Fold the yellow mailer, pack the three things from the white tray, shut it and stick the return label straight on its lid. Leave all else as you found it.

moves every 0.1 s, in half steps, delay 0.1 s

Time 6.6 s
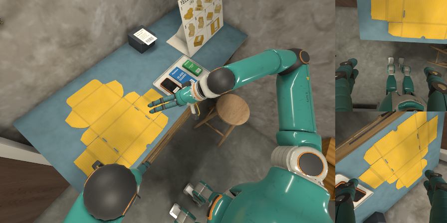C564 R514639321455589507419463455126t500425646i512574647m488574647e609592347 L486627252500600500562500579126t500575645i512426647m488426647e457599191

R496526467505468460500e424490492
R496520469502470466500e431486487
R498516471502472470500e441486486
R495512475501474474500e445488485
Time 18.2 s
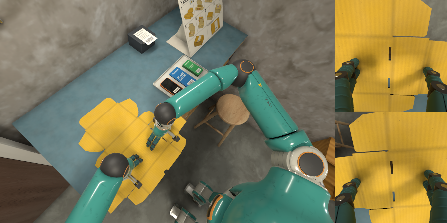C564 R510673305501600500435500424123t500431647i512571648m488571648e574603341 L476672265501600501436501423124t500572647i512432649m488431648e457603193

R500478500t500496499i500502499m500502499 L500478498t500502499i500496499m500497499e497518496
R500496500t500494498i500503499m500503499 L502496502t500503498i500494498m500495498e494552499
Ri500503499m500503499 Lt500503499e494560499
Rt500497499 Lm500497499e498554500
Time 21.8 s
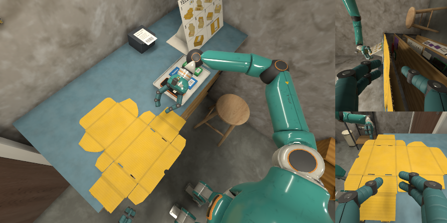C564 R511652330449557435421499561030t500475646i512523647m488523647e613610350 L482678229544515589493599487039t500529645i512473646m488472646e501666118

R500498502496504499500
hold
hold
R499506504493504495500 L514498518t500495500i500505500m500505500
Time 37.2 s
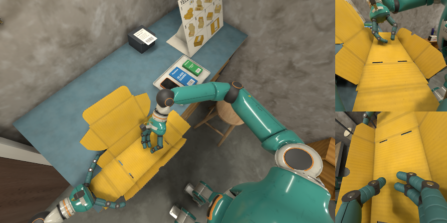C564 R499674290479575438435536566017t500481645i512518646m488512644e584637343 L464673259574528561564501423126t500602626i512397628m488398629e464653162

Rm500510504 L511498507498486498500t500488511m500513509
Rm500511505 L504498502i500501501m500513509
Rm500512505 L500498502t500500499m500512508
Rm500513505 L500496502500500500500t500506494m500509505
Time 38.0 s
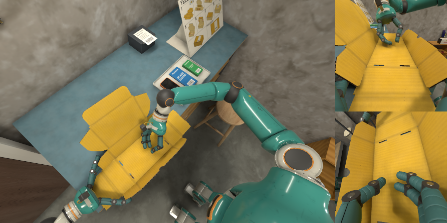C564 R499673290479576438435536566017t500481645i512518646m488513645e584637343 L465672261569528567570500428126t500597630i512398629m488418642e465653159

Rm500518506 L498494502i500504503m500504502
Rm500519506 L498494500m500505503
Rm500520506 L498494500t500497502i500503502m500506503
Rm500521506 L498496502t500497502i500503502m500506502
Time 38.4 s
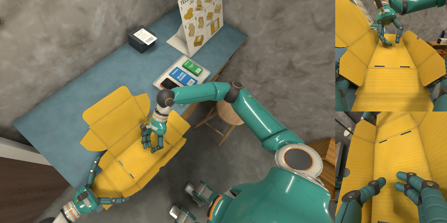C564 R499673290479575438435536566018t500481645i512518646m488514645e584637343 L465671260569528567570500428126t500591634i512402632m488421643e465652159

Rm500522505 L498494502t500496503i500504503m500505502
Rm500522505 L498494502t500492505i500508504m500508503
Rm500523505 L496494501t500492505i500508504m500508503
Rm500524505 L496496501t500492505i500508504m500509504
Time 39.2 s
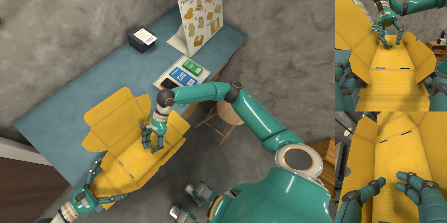C564 R499673289479575438435537566018t500481645i512518646m488515645e584637343 L464668261569528567570500428126t500578642i512418641m488435649e464651159

Rm500527505 L498496502t500491504i500507503m500511502
Rm500528505 L499496504t500490504i500508504m500511501
L510498513t500483504i500515507m500517498
Rm500529505 L521500523t500487502i500510505m500512498
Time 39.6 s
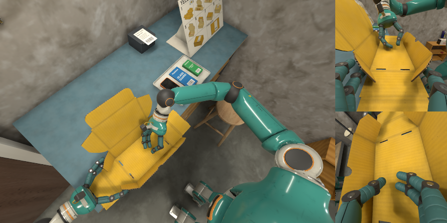C564 R499673289479575438435537566018t500481645i512518646m488515646e584637343 L464667261569528567570500428117t500569647i512426644m488444651e464651160

L529502528t500494501i500504503m500504498
Rm500530505 L528502532t500497499i500500501m500497498
L532502532t500496499i500504501m500498498e498502516
Rm500530505 L532502532t500493500i500507502m500501499e498502516
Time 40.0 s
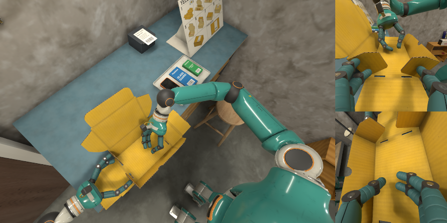C564 R499673289479575438435537566019t500481645i512518646m488516646e584637343 L470667267568528567570500429103t500560648i512430648m488451648e464652162

Rm500531505 L530502532t500491500i500509501m500503499e498506518
L523504525t500492500i500508501e498506514
L495502493t500498499i500505499m500498500
Rm500532505 L463498461t500507499i500500498m500490500
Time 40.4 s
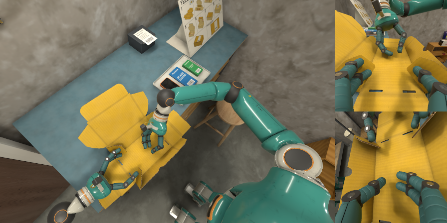C564 R499673289479575438435537566019t500481645i512518646m488517646e584637343 L475667272569528567570500428087t500550647i512440649m488453647e464653164

L445498443498500502500t500513498i500497497m500485499
L443498442i500496498
L445496443
L450498447m500497500
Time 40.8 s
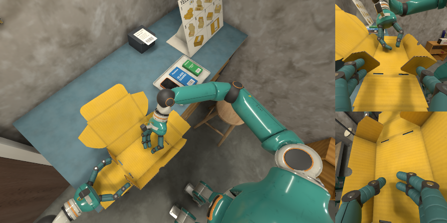C564 R499673289479575438435537566019t500481645i512518646m488517646e584637343 L464666260568530567570501428105t500562646i512439647m488440647e464650157

Rm500532505 L468500468
hold
L498502502
hold
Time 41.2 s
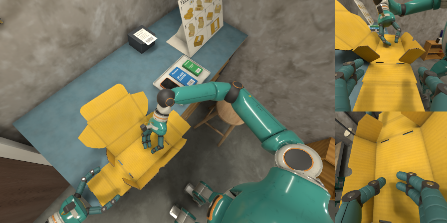C564 R499673289479575438435537566019t500481645i512518646m488517646e584637343 L459666254568530567570501428108t500563645i512438647m488438647e464649156

Rm500533505
hold
L496502501
hold
L496504501
hold
Rm500533504 L498502502
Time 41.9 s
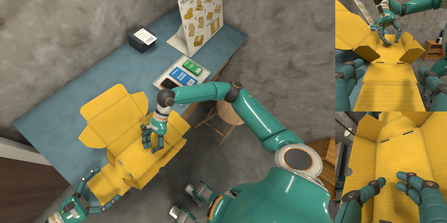C564 R499673289479575438435537566019t500481645i512518646m488517646e584637343 L459666254568530567570500428108t500563645i512438647m488438647e464649156

hold
Rm500534504 Lt500509500i500491500m500492500
Lt500517497i500483497m500483497
Lt500524493i500477492m500476492
Lt500524487i500474486m500474486
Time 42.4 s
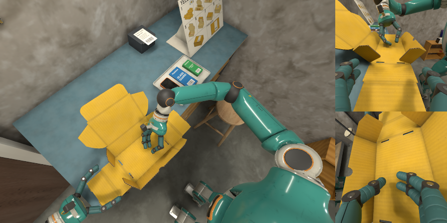C564 R499673289479575438435537566019t500481645i512518646m488517646e584637343 L459666254568530567570501428126t500578643i512423644m488423644e464649156

Lt500523483i500474484m500475484
Lt500517485m500482488
hold
Lt500504496
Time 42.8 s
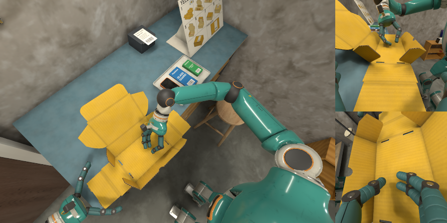C564 R499673289479575438435537566019t500481645i512518646m488517646e584637343 L459666254568530567570501428126t500601626i512398629m488398629e464649156

hold
Rm500535504 L504508519500504500500
L512522550500514498500e492510563
L519528569502520496500e493514590
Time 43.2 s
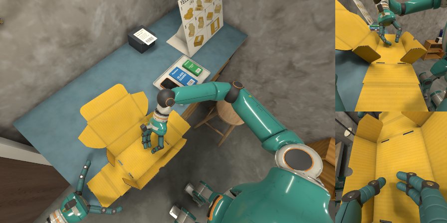C564 R499672289479575438435537566020t500481645i512518646m488518646e584637343 L460668258572529563566500425126t500602626i512398628m488397628e463650162

L523526570502518496500
L527518558502510498500
L531508544
L531504524
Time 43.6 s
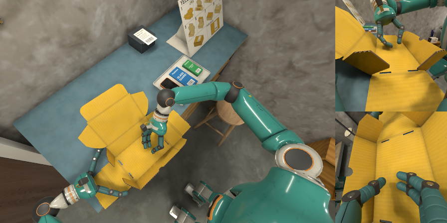C564 R499672289479575438435537566020t500481645i512518646m488518646e584637343 L467672271578527557559501419126t500602626i512397628m488397628e463653176

L529502498
L527502481500498500500
L525502475500496500500
L526502483500490500500i500501501
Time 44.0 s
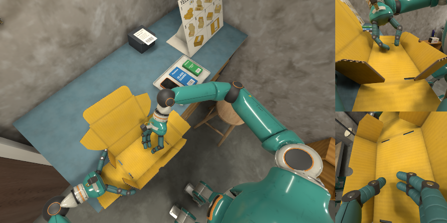C564 R499672289479575438435537566020t500481645i512518646m488518646e584637343 L473672269576527559561501421126t500602626i512397628m488397628e465655169

L526500499500480498500e509504447
L520502505500480498500t500492507i500501501m500510506
L506502503t500488510m500514508
L496502501500498500500t500488510m500513508
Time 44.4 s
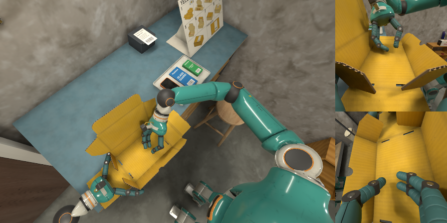C564 R499672289479575438435537566020t500481645i512518646m488518646e584637343 L477672268569527567570500428126t500596631i512396627m488405633e466656161

L494502501t500489509m500512508
L494502501m500498499
L492500501t500496502i500506505m500505503
L492502501t500489505i500512509m500512506
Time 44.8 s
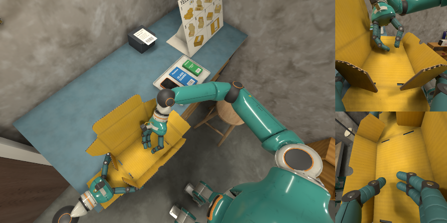C564 R499672289479575438435537566020t500481645i512518646m488518646e584637343 L476672268569527567570501428126t500587638i512398629m488409636e466656161

L492502501t500482507i500517512m500521509
L494502501i500513508m500518507
L494502501t500484506i500512506m500518507
L494502501t500483506i500513504m500521508
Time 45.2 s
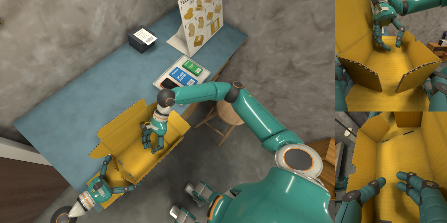C564 R499672289479575438435537566020t500481645i512518646m488518646e584637343 L475672268569527567570501428126t500574643i512413639m488420641e466655162

L494504499m500520508
L494504499t500480506i500513505m500526509
L494504499i500509504m500526509
R500508500 L494504499t500478506i500510506m500532509
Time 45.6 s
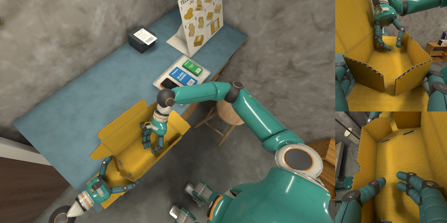C564 R499672289479575438435537566020t500481645i512518646m488518646e584637343 L474671268569527567570501428126t500571646i512423642m488424644e466655162

R506488501 Lt500473505i500512506m500533508
R513476510499500506500m500531503 L496506501t500473504m500534507
R523478523502502518500m500521501e554488519 Lt500474504i500509504m500529507
R532484536500502528500m500506500 L500506500498500500500t500476504i500507503m500527506
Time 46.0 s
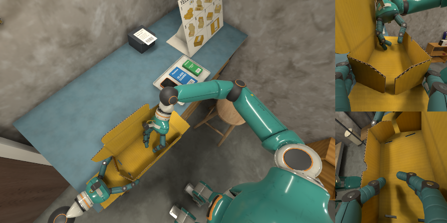C564 R502668291474574439433532567035t500481645i512518646m488549651e589635345 L473671268569526568570501429126t500571646i512424644m488425645e466655162

R533492542500502534500m500477498 L502506498498498500500t500478504i500505502m500526506
R530498546499500536500m500471497 L502506496498494500500t500480504i500504502m500525506
R528498548500496534500m500473496 L505506493498490500500t500482504i500503501m500524506
R527498554498494534500 L507506491498490498500t500475505i500507503m500534507
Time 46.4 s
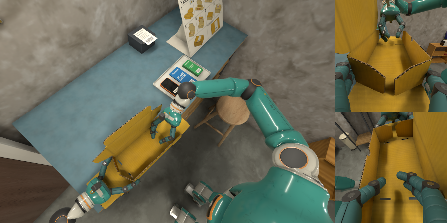C564 R509666301456565438427513567023t500481645i512518646m488524648e608637347 L474671268566527570573501431126t500570646i512423644m488424645e466655159

R529500558495494536500 L507506493500490498500t500473505i500508503m500536507
R536504565490494533500 L507506495500490500500
R545506572480496528500 L505506495498490500500t500472505m500536507
R553508575475496525500 L502506496
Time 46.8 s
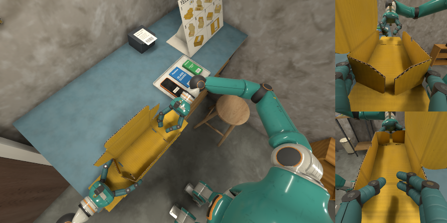C564 R517666315444548432423501563020t500481645i512518646m488519647e623643345 L475671267562526574577501436126t500570646i512423644m488425645e468655154

R559510574473498525500e547536478 Lt500476505i500504502m500530507
R546508554479500520500e530524484 Lt500479505i500501501m500528507
R521504525 Lt500481504i500499500m500526507
R501502504 Lt500474505i500505502m500536507
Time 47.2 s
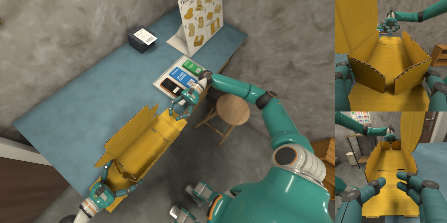C564 R526667326439530426422499563020t500481645i512518646m488518647e631648341 L475671266561526574577501436126t500570646i512422644m488424645e468655154

Lt500473504m500538507
Lm500539507
Lt500472505
Rt500499501
Rt500487503i500512503m500512502
Rt500459503i500541503m500536502
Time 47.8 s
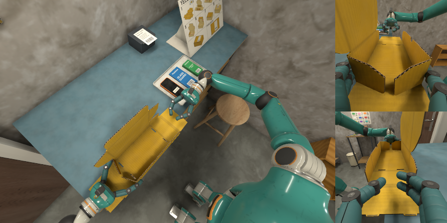C564 R526667326440530426422499563021t500481646i512519646m488519647e630648341 L475671266561526574577501436126t500570646i512423644m488425645e468655154

Rt500434491i500566493m500559496 Li500503501m500540507
Rt500436483i500564484m500565486
Rt500454478i500542484m500552480
Rt500475483i500527483m500532482
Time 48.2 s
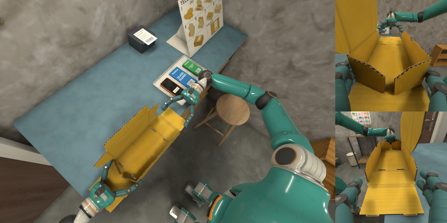C564 R526667326440530426422499563126t500415639i512583641m488580643e630648341 L475671266561526574577501436126t500570646i512422644m488425645e468655154

Rt500489491m500515489 Lm500541507
hold
hold
Rt500498497i500503498
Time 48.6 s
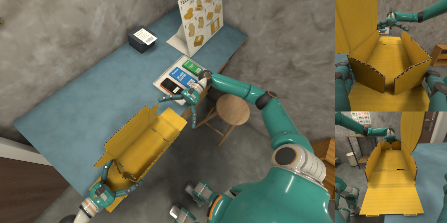C564 R526667326440530426422499563126t500399627i512600630m488602629e630648341 L475671266561526574577501436126t500570646i512423644m488425645e468655154

R500500498498500500500t500502501i500497502m500497502
R486508482t500510508i500494503m500488507
R471516462498500502500t500505505i500494504 Lm500542507
R462520451496502503500t500504504i500494503m500495502
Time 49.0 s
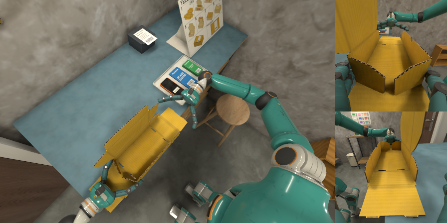C564 R524668323440529426422500563126t500403630i512596633m488596633e628651340 L475671266561526574577501436126t500570646i512423644m488425645e468655154

R462520451t500504504i500495503m500497502
R474514466498502502500t500504503i500496502
Rt500502502
Rt500501501i500499501
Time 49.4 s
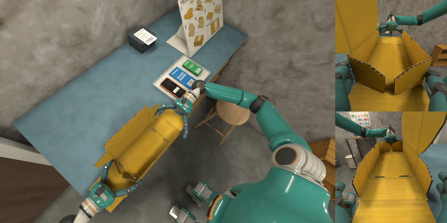C564 R517672315438526426423500564126t500408634i512591635m488591636e625655339 L475671266561526574577501436126t500570646i512423644m488425645e468655154

Rt500503502i500498501m500497502
Rt500512508i500490507m500489508
Rt500514509i500489508m500487508
Rt500512508i500490507m500487508
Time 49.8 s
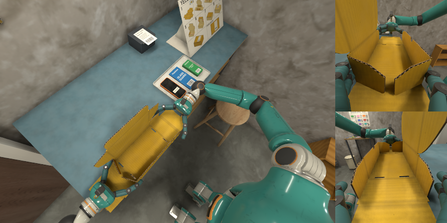C564 R517672315438526426423500564126t500414639i512586639m488586640e626655339 L475671266561526575577501436126t500570646i512423644m488425645e468655154

Rt500511505i500489506m500487505
Rt500509503i500488504m500489503
Rt500508502i500489503m500490502
Rt500505500i500489501
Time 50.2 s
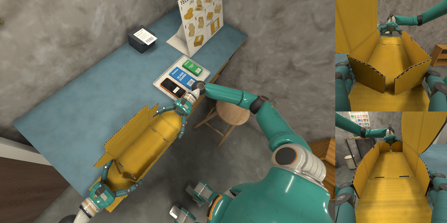C564 R517672315438526426423500564126t500427645i512573646m488571646e626655339 L475671266561526575577501436126t500570646i512423644m488425645e468655154

Rt500503500i500487501m500501501
Rt500499500i500495501m500499500
Rt500506503i500496502m500493502
Rt500517505i500489504m500483503
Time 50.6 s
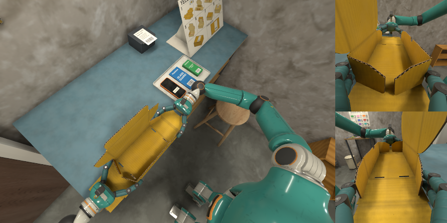C564 R517672315438526426423500564120t500429646i512565647m488569647e626655339 L475671266561526575577501436126t500570646i512423644m488425645e468655154

Rt500528505i500479504m500478503
Rt500523503i500479503m500481502
Rt500518500i500481500m500485500
Rt500508498m500493499
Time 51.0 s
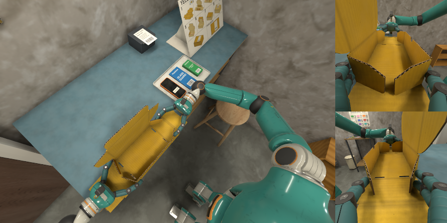C564 R517672315438526426423500564079t500452651i512550650m488547650e626655339 L475671266561526575577501436126t500570646i512423644m488425645e468655154

Rt500501497i500493498m500498498
Rt500499497i500495498m500499498
Rt500500497i500496498m500498498
Ri500497498
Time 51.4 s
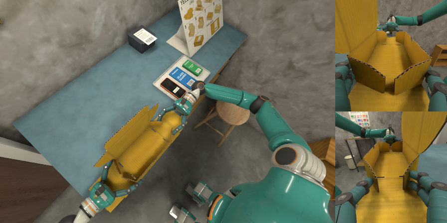C564 R517672315438526426423500564071t500454648i512542648m488542648e626655339 L475671266561526575577501436126t500570646i512423644m488425645e468655154

Rt500504498i500496498m500497498
Rt500505499i500495499m500496499
Rt500505499i500494499m500496499
Rt500505500i500493500m500496500
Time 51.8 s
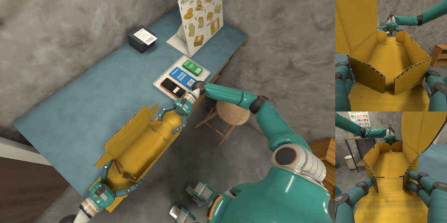C564 R517672315438526426423500564065t500457646i512540646m488538646e626655339 L475671266561526575577501436126t500570646i512423644m488425645e468655154

Rt500505500m500496500
Rt500506500i500494500m500496500
Rt500506499i500494499m500496500
Rt500506499i500494499m500496500
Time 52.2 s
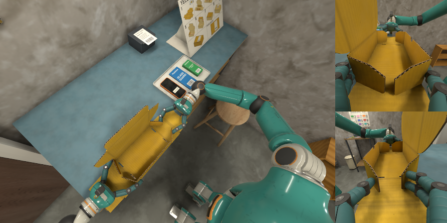C564 R517672315438526426423500564057t500461646i512536647m488534646e626655339 L475671266561526575577501436126t500570646i512423644m488425645e468655154

Rm500496500
Rt500505500i500495500m500496500
Ri500495500
hold
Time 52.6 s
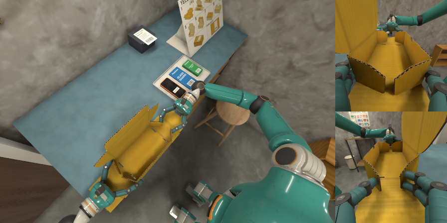C564 R517672315438526426423500564050t500465645i512533646m488530646e626655339 L475671266561526575577501436126t500570646i512423644m488425645e468655154

hold
hold
R498500498t500501500
R491500489i500497500m500501500
